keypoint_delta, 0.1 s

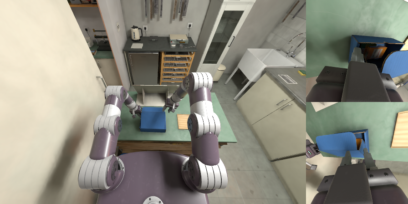R 110 729 488, -32 95 2, 95 32 -3, 40. L -113 841 504, 33 94 0, 94 -33 -4, 0. Base. Head 0 52. Camera 1794, 0 79 62, 100 0 0

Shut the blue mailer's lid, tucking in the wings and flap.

R454487506471490494528509500 L500501500500500500500500500 B500500500
